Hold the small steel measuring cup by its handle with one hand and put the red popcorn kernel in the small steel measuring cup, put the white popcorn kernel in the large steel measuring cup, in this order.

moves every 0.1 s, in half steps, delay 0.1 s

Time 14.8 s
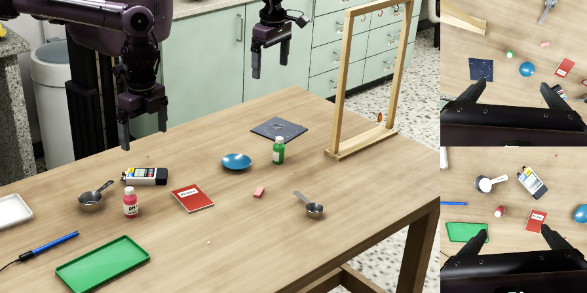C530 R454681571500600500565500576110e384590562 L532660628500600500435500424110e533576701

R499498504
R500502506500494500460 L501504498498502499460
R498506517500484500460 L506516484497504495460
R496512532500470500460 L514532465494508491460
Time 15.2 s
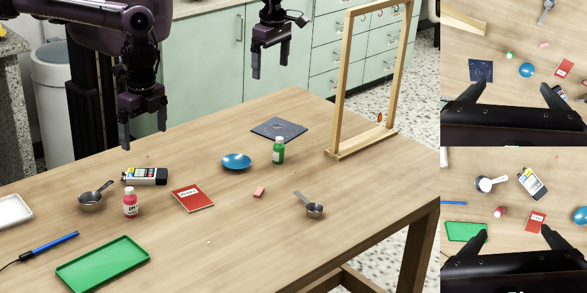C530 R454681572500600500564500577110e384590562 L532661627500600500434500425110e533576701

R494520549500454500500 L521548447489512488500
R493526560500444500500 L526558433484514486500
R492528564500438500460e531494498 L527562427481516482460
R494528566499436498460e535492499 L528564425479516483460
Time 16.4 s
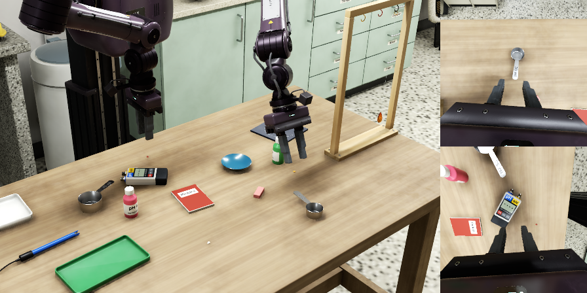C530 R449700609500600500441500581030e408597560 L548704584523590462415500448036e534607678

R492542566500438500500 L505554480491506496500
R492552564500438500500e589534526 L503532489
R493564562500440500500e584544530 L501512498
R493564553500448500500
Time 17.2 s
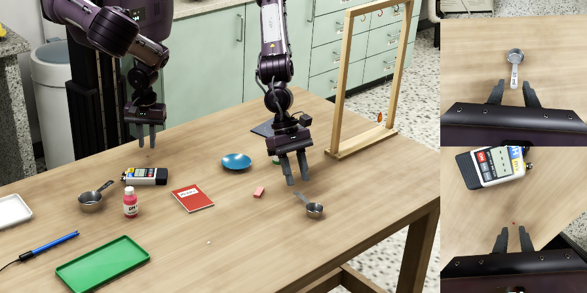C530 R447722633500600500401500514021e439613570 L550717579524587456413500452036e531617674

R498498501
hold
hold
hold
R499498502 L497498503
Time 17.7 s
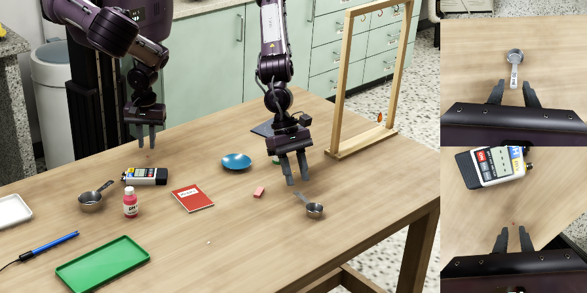C530 R447722632500600500401500513021e440613570 L550717579524587456413500452036e531617674

hold
R499498502
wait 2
R499502502500496500500 L500508500
R501506502500488500500 L501522496500498500500
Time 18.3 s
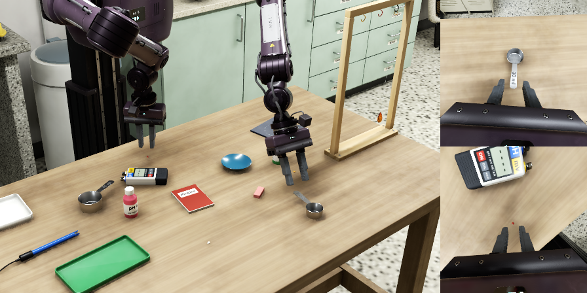C530 R446722633500600500401500513021e440613570 L549717579524587456413500452036e531617674

R500512500500480500500 L499532496e490540492
R499516498500474500500e495514497 L500532500e490536494
R498518501500472500500e488526493 L501528502e490528492
R498522501499474498500e490526494 L498520501499500498500e489522490
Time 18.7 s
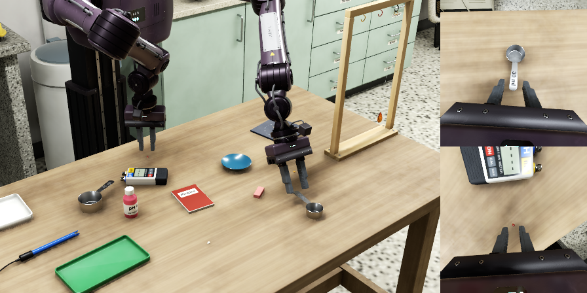C530 R447724632500600500400500499021e440615570 L550723578524587457413500451036e530623673

R500526500499484498500e496522499 L497512503e492514494
R499524502e491526496 Le495506495
R499514502e488520493
hold
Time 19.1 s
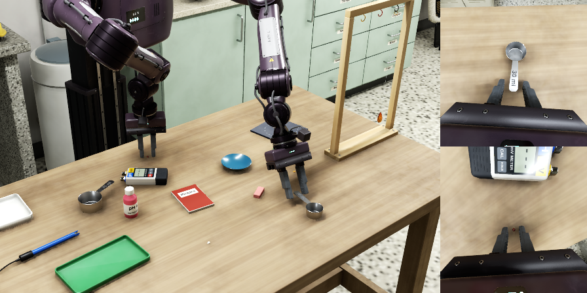C530 R447730632500600500401500486021e438621569 L550726578525587457413500451036e529625672

hold
R501498502500500500485 L499498502500500500474
hold
hold
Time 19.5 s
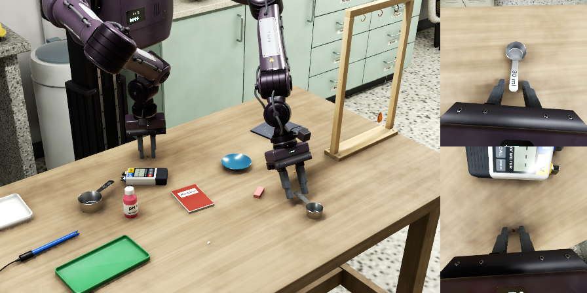C530 R447730632500600501401500486021e438622569 L550726578525587457413500451036e529625672

R498500501
hold
R499500502498500501497
hold
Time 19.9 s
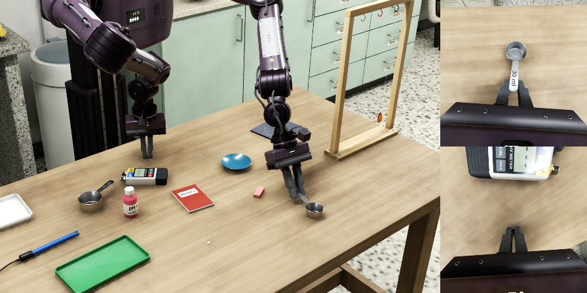C530 R447730632500600500401500486005e437622569 L550726578525587457413500451016e529625672

R499498502500500500500 L499498502500500500493
R501498502500500500506
hold
R499500502
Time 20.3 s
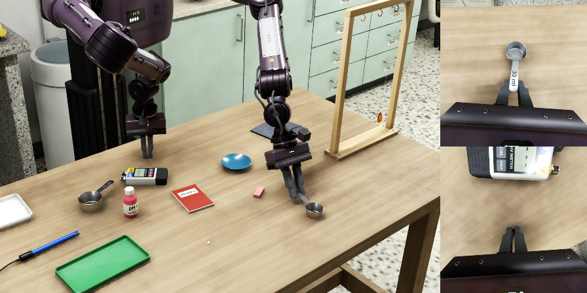C530 R447730632500600500401500486005e438622569 L550726578525587457413500451016e529625672

hold
hold
hold
hold
R501482498
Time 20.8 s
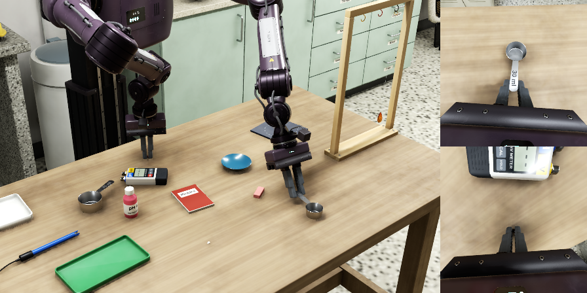C530 R447730632500600500401500486005e438622570 L550726578525587457413500451016e529625672

R507460494
R512436489500502500500
R520422480500504500500
R536430464500506500500
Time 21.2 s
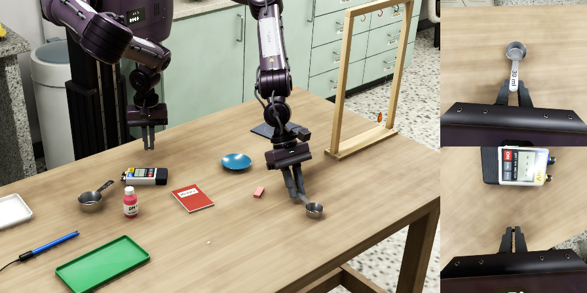C530 R449720630500600500401500487005e436616568 L550726578525587457413500451016e529625672

R554448447500506500500e456446481
R565472433500508500500e461464485
R570492428500508500500e475482492
R570500428500508500500e484492494
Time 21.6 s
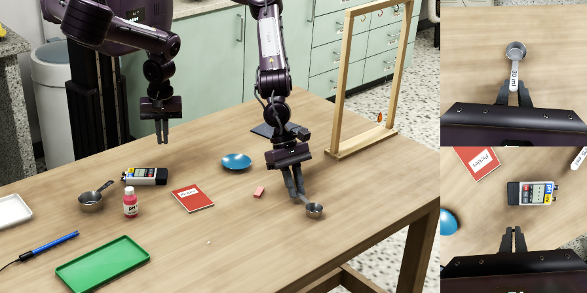C530 R461710617500600500400500493005e428605564 L550726578525587457413500451016e529625672

R571500430500510500500e496496499 L499496504
R571498430499510498500e502498501 L499486504
R571498430499508498500e512500505 L499470502
R571500430500508500500e521502509 L486458502498510501500
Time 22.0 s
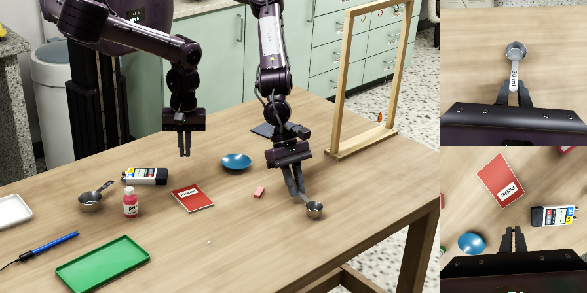C530 R478711600500600501400500500005e426603563 L550725578525587457413500451016e529625672

R571500430498510501500 L471458501500522500500
R571498430498510499500 L453472502500536500500
R571498430499508498500 L435490503500548500500
R570498428499508498500 L428498502500552500500e501484502
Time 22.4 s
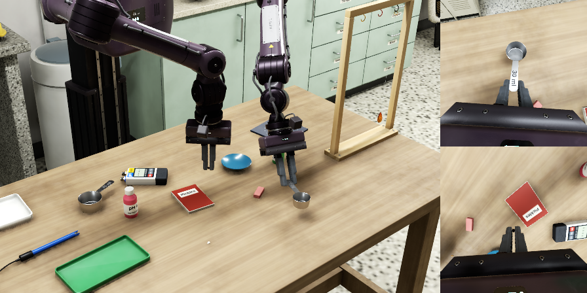C530 R494711584500600501400500507005e431604566 L542718578515587452404500470016e532618676

R570498428499510498500 L428498502500554500500
R567500431498510501500 L431498504500552500500
R562500436498508501500 L437500504499548502500
R550498452499506498500 L451498502498536501500
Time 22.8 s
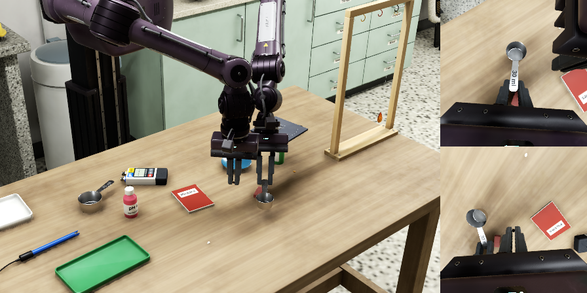C530 R510711568500600501401499513005e441607571 L526718578495587450401500511016e533615676

R533498469 L468498504500522500500
R512498484498502499500 L483496505500512500500
hold
L499498502
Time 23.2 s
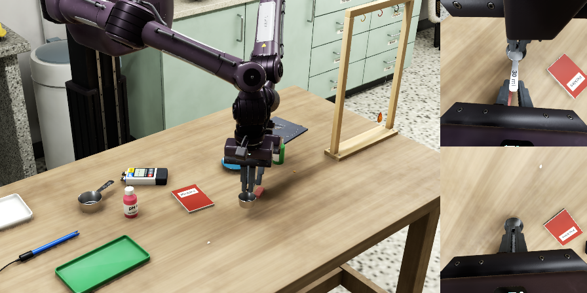C530 R516711562500600500401500516005e448610577 L520718578487586451403500526016e532614675

hold
R499500502
R497510503
R495522505
R497526505
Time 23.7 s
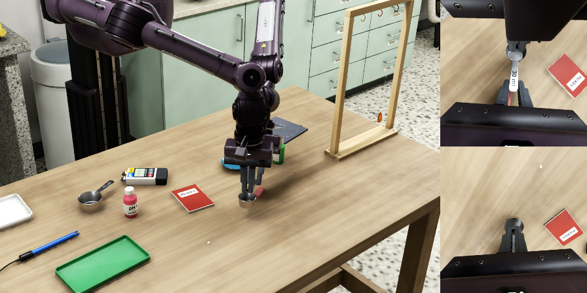C530 R516712562500600500401500516005e448611577 L520718578487586451403500526016e532614675

R497524503
R499522502
R497520503500500500510
R497512503500500500504
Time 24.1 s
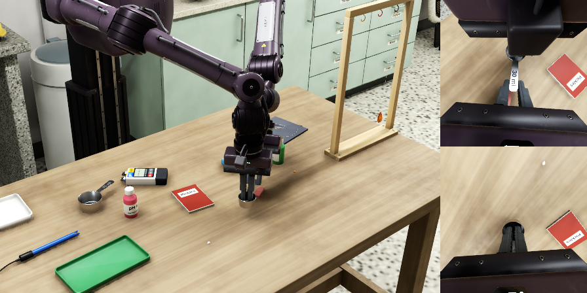C530 R516718562500600500401500516005e449615578 L520718578487586451403500526016e532614675

hold
hold
hold
hold
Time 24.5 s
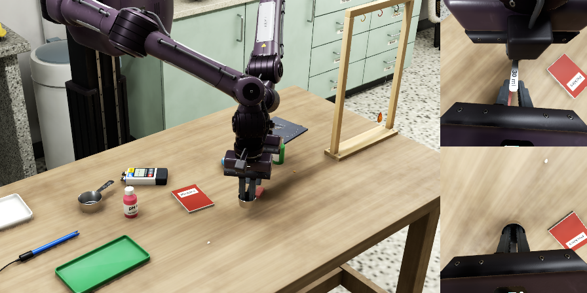C530 R516720562500600500401500516009e449616578 L520718578487586451403500526016e532614675

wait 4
R495496503
hold
hold
hold
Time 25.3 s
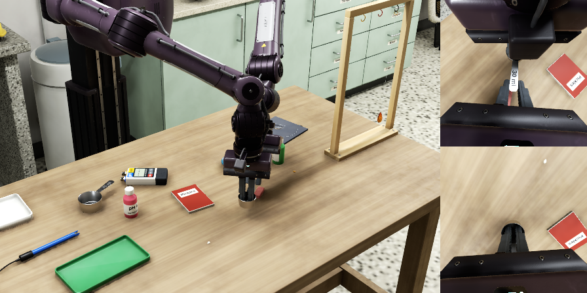C530 R516719562500600500401500516008e449616578 L520718578487586451403500526016e533614675

R497482503
R496466501
R489452490500494500500
R475452475500488500500 L501498502500498500500
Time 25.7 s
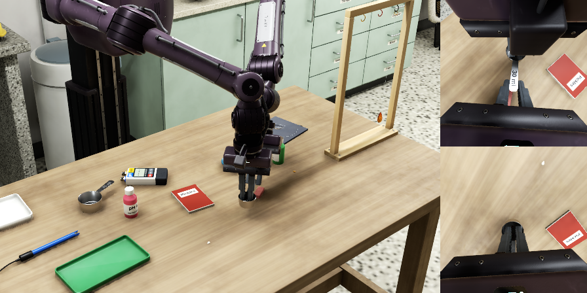C530 R516716562500600500401500516008e448613577 L520718578487586451403500526016e533614676

R457474453500480500500 L511498501500490500500
R442502436500472500514e466502474 L525500500500480500500
R436512428500468500500e462518473 L545502499500466500500
R436516428500470500500e465520476 L562502498500452500500
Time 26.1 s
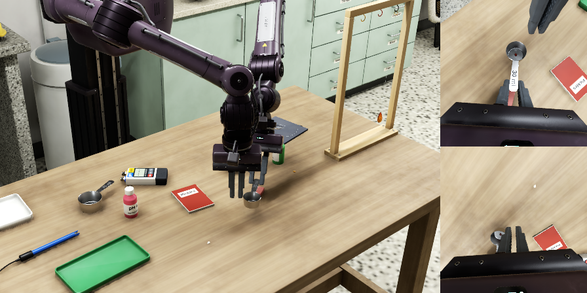C530 R509710554500600500400500504008e441609571 L522718578490586451402500520016e533615676

R443528438500474500500e475530484 L570502500500446500500
R452542450500476500500e487540491 L573504502500444500500
R466542465499484502500 L571504502499444498500
R480530480498490501500 L565506504500448500500
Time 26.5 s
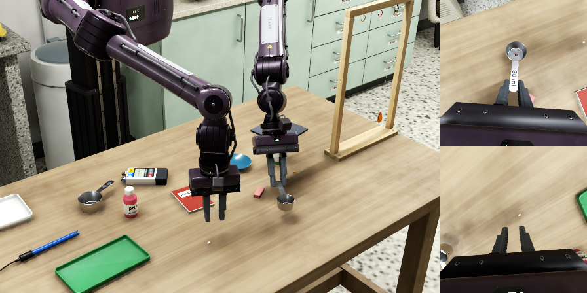C530 R496716538500600501402501482022e433614566 L537719578508587451401500484016e533618676

R492510494 L547514504500464500500
R494502502 L522528507500480500500
L509528504499492498500
L503522503
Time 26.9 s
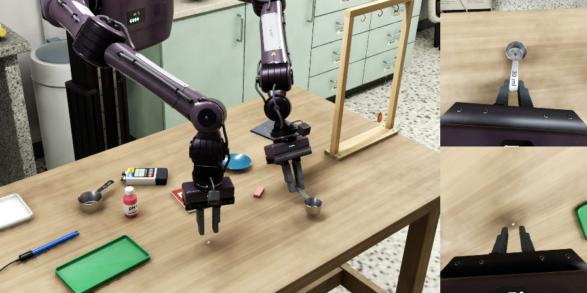C530 R493722534500600500403500475022e432617566 L549723578524587457413500451016e530624674

L499512502
hold
hold
hold
hold
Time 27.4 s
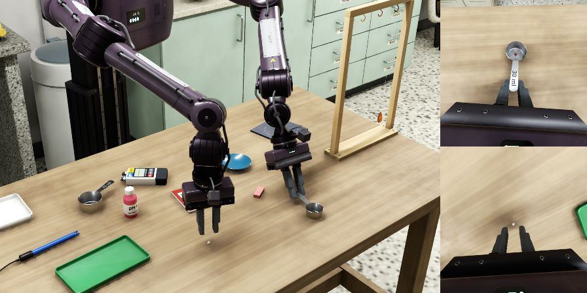C530 R493722534500600500403500475022e433617566 L550727578525587457413500451016e529627673

R499498504
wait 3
R497498505500510500500
R497500505500524500500
R499504502500540500500
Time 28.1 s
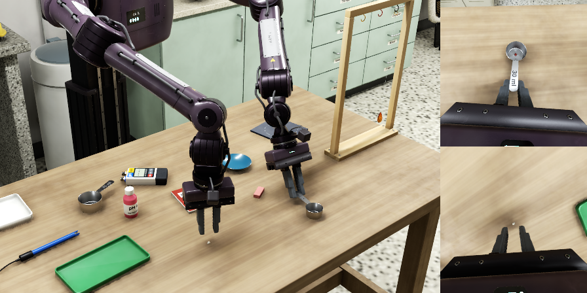C530 R493722534500600500402500481022e432617566 L550726578525587457413500451016e529627673

R499506502500552500500
R499508504500558500500
R497508503501562502500
R497506505500562500500
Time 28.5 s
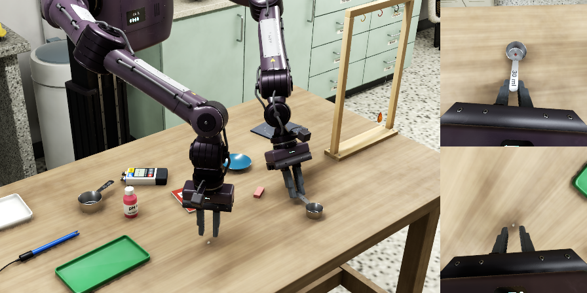C530 R493724534500600501402500522022e432621566 L550726578525587457413500451016e529627673

R497506505500560500500
R497508503500556500500
R499510504500550500500
R499520504500532500500
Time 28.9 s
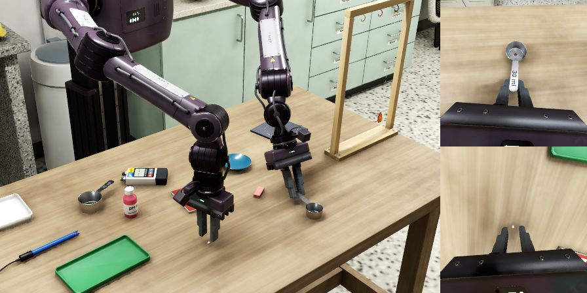C530 R493726534500600501422500562022e432625566 L549726578525587457413500451016e529627673

R499524504500512500484
R497516505
hold
hold
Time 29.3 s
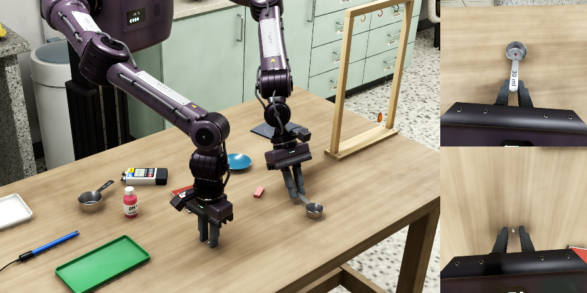C530 R493730534500600501428500570022e434629568 L550727578525587457413500451016e529627673

hold
hold
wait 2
R493478506498500501497
R486458510
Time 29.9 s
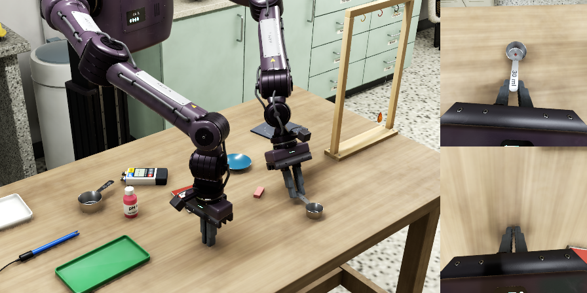C530 R493730534500600501428500570005e434629568 L550726578525587457413500451016e529627673

R475434515
R462418520502500499506e445450471
R447416526e431446472
R434426534e426448476
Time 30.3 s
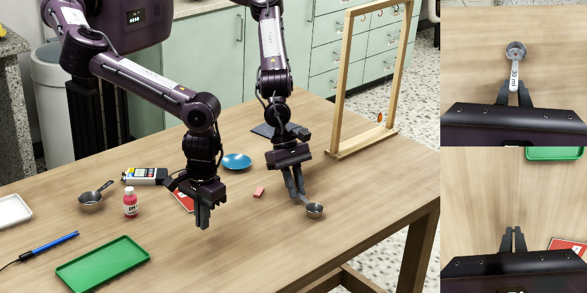C530 R488717537501600500428500570005e422620561 L550726578525587457413500451016e529626673

R423438539501500502500e419450482
R416448542e419458490
R408468544e414478495
R404486545e409492501
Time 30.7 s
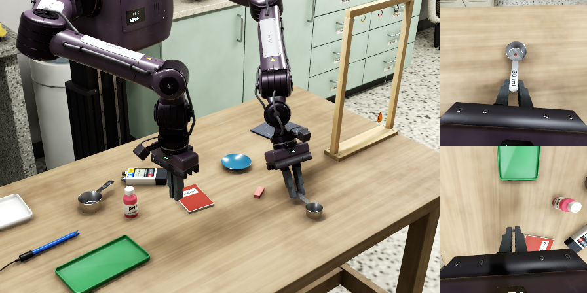C530 R471703544501600500428501570005e402609557 L550726578525587457413500451016e529627673

R403496548
R405500547
R405504547
R405510547
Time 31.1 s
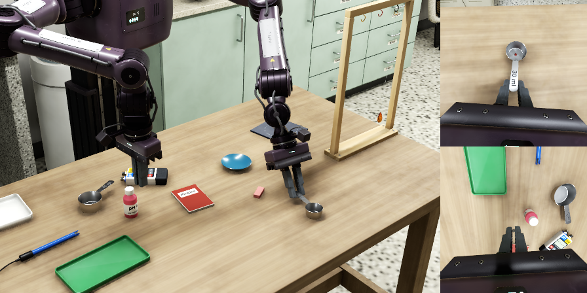C530 R450701554501600500428500570005e380609559 L549726578525587457413500451016e529627673

R411524546
R414540543
R421552539
R429554535
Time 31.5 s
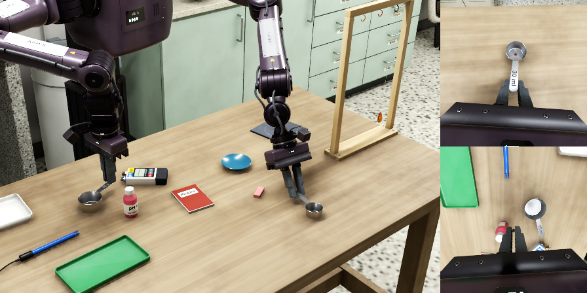C530 R430707564500600500428500570005e360614566 L549726578525587457413500451016e529627673

R447544526498500501500
R466528519
R482514511
hold
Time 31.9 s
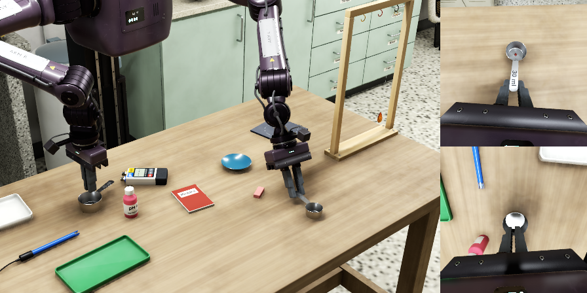C530 R418717570500600500428500570005e351616572 L549726578525587457413500451016e529627673

R499498502
hold
R501500502
R501510502
R501520502
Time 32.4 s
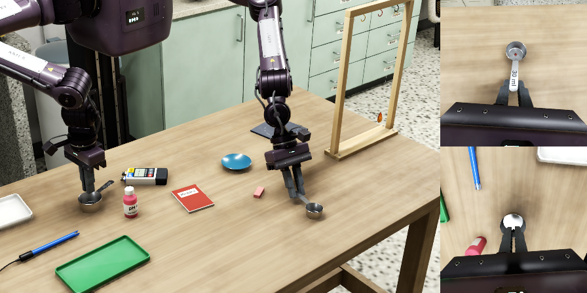C530 R417718570500600500428500570005e350616573 L549726578525587457413500451016e529627673

R500524500
R500526500
R499524502
R499522502
